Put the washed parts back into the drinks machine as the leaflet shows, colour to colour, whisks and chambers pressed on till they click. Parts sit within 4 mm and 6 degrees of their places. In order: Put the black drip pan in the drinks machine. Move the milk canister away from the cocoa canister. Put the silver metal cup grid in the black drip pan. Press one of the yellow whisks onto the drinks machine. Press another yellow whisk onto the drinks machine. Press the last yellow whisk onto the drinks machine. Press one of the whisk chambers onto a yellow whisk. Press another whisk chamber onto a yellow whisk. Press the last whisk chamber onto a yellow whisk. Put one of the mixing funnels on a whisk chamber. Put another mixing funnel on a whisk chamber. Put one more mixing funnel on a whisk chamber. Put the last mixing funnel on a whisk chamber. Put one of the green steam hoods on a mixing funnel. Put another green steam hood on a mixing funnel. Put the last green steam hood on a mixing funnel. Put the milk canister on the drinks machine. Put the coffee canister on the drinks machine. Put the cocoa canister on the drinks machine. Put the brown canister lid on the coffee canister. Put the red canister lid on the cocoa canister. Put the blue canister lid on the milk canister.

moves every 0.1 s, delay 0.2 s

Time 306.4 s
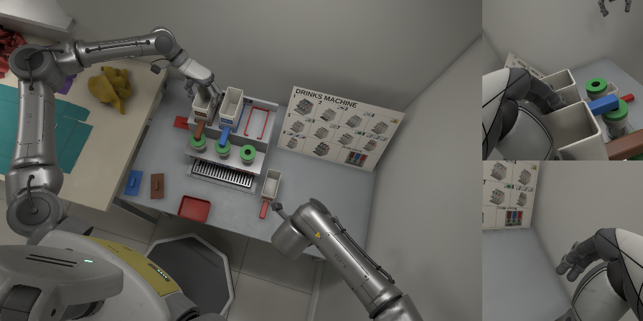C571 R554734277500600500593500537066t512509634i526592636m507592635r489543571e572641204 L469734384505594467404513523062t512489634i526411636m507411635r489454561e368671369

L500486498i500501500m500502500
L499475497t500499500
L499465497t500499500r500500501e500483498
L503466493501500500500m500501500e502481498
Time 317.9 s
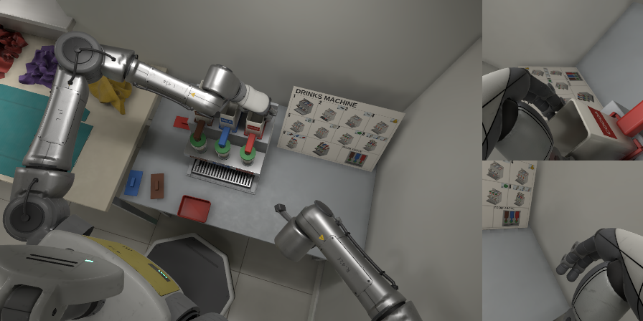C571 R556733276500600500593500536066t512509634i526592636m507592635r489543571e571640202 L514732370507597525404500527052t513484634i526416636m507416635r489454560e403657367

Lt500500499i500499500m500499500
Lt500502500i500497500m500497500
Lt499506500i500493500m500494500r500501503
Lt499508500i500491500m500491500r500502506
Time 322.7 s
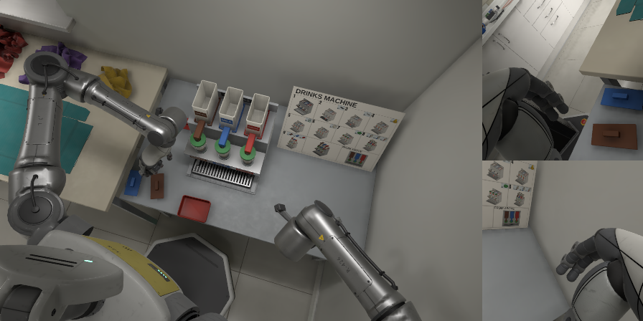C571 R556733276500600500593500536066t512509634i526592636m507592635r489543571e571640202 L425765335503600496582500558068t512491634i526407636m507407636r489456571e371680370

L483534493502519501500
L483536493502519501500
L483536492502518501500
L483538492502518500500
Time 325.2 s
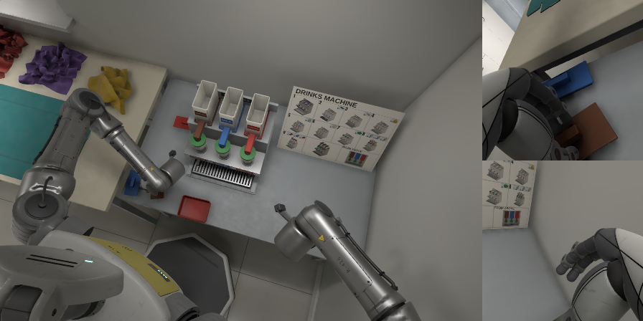C571 R556733276500600500593500536066t512509634i526592636m507592635r489543571e571640202 L412812330500600500600500508028t515471634i526427635m507428635r489457571e377713364

Lt501496500i500505500m500505500
Lt501495500i500505500m500505500
Lt501496500i500505500m500505500
Lt501496500i500505500m500505500
Lt501496500i500505500m500505500
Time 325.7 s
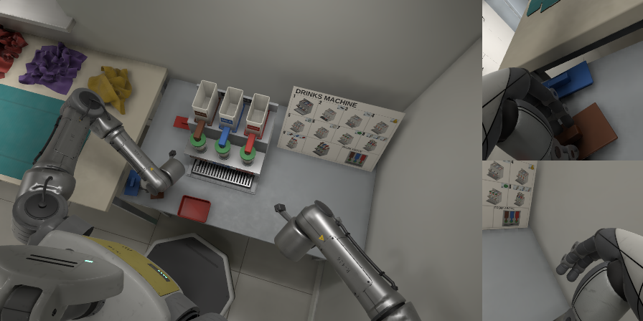C571 R556733276500600500593500536066t512509634i526592636m507592635r489543571e571640202 L412812330500600500600500508018t516467634i526432635m507433635r489457572e377713364

Lt501496500i500505500m500505500
Lt500501500m500500499
Lt500495498m500502498r500500499
Lt501488497i499504498m500505498r500500497
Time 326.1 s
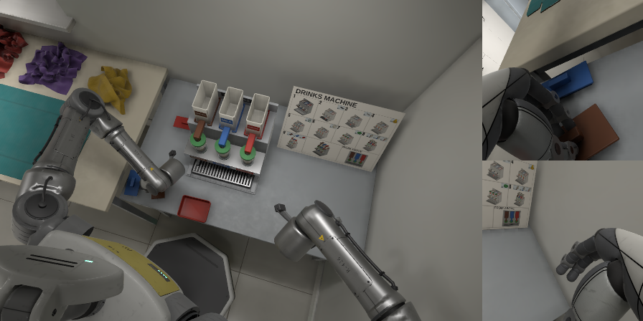C571 R556733276500600500593500536066t512509634i526592636m507592635r489543571e571640202 L412812330500600500600500508011t516465635i526437636m507438636r489457572e377713364

L500498500t502484495i499505497m499507497
L500490500t501485495r500500497
L500481500500498500500t501485496i498507498m499508497r500500497
L502472502500493500500t501486496i498508498r500500497
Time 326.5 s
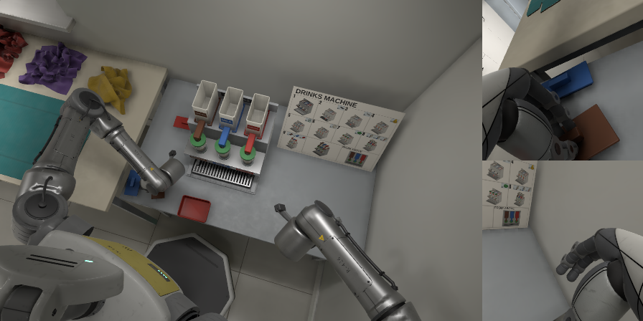C571 R556733277500600500593500536066t512509634i526592636m507592635r489543571e571640202 L412811330500600500600500509009t516463634i526438635m507438635r489457569e377712364

L503465504500488500500t501486496r500500497
L505460506500484500500t501486495r500499497
L506458507500482500500t501486495r500499497
L507459507499480500500t501486495r500499497
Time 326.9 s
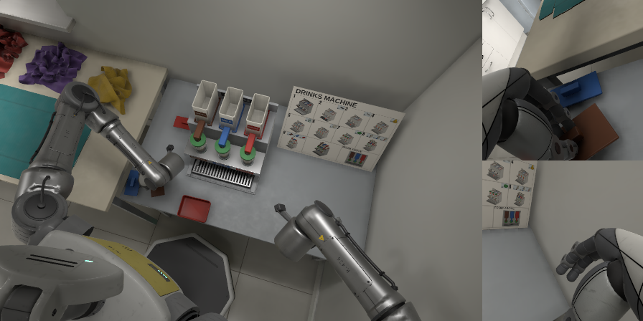C571 R556733276500600500593500536066t512509634i526592636m507592635r489543571e571640202 L413801331501600500598499517009t516463634i525438636m506438635r489457566e375706366

L507461507499480500500t501486496m500507497
L507463507500480500500t501486496r500499498
L507464508500480500500t501486496
L506466508499480500500t501485496r500498499
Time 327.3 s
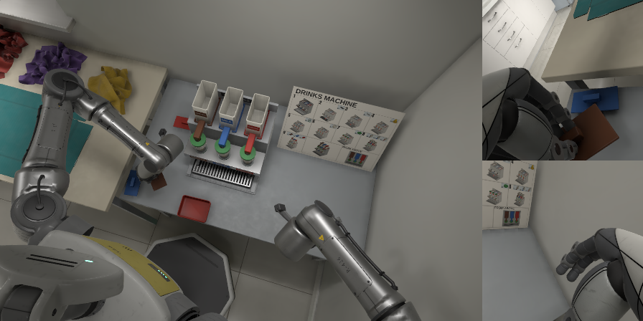C571 R556733277500600500593500536066t512509634i526592636m507592635r489543571e571640202 L417783334501600500589499546009t516464634i525438636m507438635r489455562e369691369

L507467508499480500500t501485496
L507469507499480500500t501485495e492477499
L507469507500480500500t501485495
L507470507500480500500t501485495
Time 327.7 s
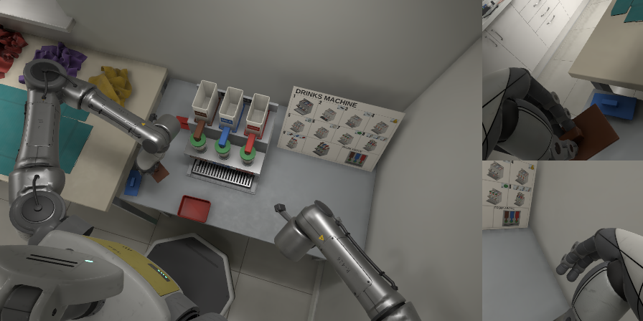C571 R556733277500600500593500536066t512509634i526592636m507592635r489543571e571640202 L420769337501600500572499569009t516464634i525438636m507438635r489453560e364681368

L507471507500480500500t500486495
L507471508499480500500t500486495
L507472508499480500500t500486495
L507472509500480500500t500486495
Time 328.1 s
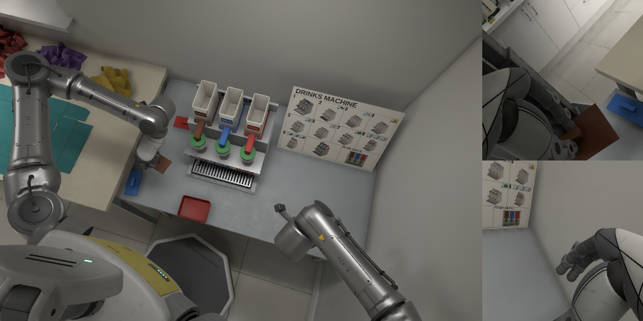C571 R556733277500600500593500536066t512509634i526592636m507592635r489543571e571640202 L423756341501600501549499587009t516463634i525438636m507438635r489453560e358673367

L508473509500481500500t500486496
L509473509500481500500t500486496e493484496
L510474509500480500500t500486496e494485496
L510474510500480500500t500486496e492485495
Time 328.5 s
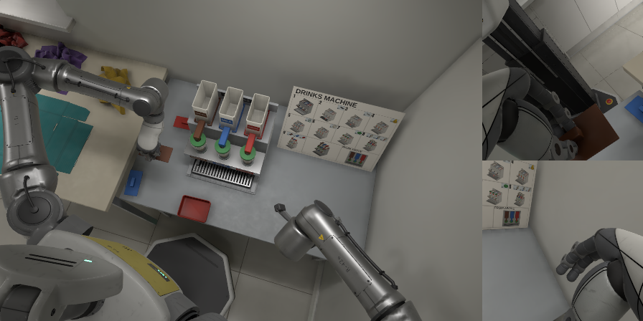C571 R556733277500600500593500536066t512509634i526592636m507592635r489543571e571640202 L426745345500600500523500597009t516464634i525438636m507438635r489453560e354666365

L510474510500480500500t500486495
L510475511500480500500t500486495
L511476512500480499500t500486495
L513477513500481499500t500486496
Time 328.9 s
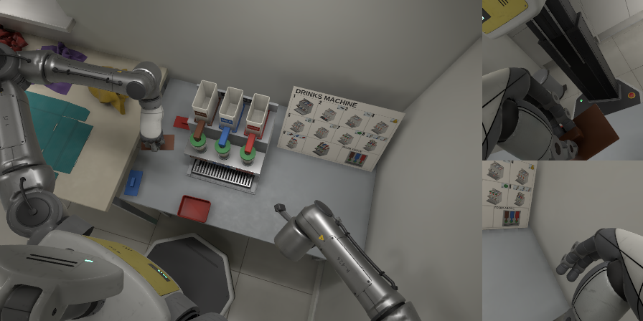C571 R556733277500600500593500536066t512509634i526592636m507592635r489543571e571640202 L431735349500600500494500600009t516464634i525438636m507438635r489453560e350661363

L514478514500481499500t500486496
L515479515499480500500t500486496
L516480517500480500500t500486496
L518481518500480500500t500486496e504491500
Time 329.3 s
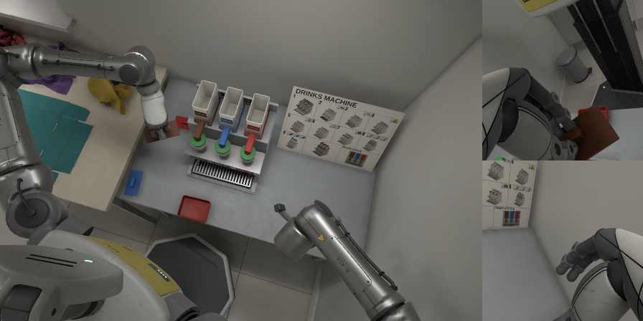C571 R556733277500600500593500536066t512509634i526592636m507592635r489543571e571640202 L437725355500600500467500594009t516464634i525438636m507438635r489453560e349657362

L519484519500480499500t500486495
L520486520501480499500t500486495
L521488521501481500500t500486495
L523489523500481500500t500486496
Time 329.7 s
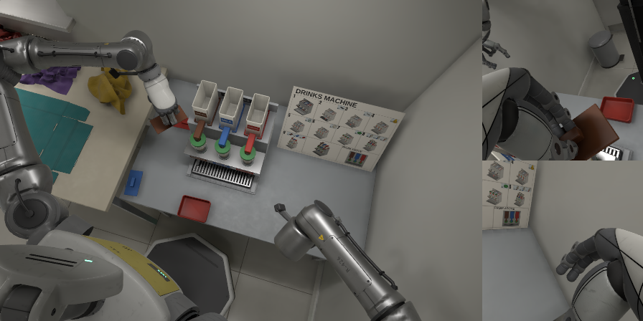C571 R556733277500600500593500536066t512509634i526592636m507592635r489543571e571640202 L445718363500600499441501581009t516464634i525438636m507438635r489453560e350654362

L524491524500480499500t500486496m499508496e514496504
L525494525501480499500t499486496
L526495526501480500500t499486496
L528497528501480500500t499486496m500507497
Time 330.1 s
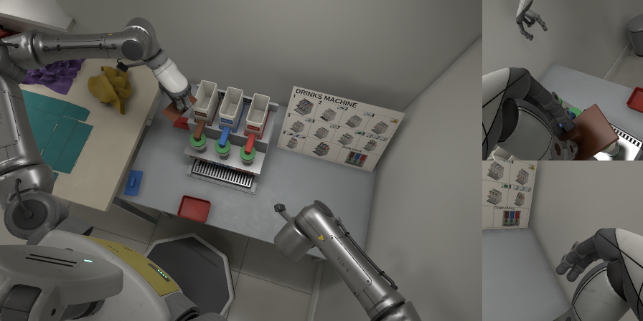C571 R556733277500600500593500536066t512509634i526592636m507592635r489543571e571640202 L454714373500600499421501561009t516464634i525438636m507439635r489453560e355653363

L528498528501481499500t499485496i499507498e523497506
L523503523501484499500t499485496e520499505
L516509515501487499500t499486496
L507514507501492500500t499486495i499507497
